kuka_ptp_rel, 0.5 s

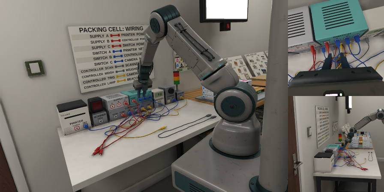R joints -11 36 -30 97 31 25 -15, 684 -132 142, 46 -16 -88, -34 -94 0, 26. Torso joints 480. Base. Camera -139 569 415, 73 -64 -25, -68 -73 -10

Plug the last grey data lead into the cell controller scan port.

PTP_REL {A1 -9.76, A2 -3.07, A3 -16.54, A4 15.51, A5 -1.07, A6 -4.57, A7 18.62}
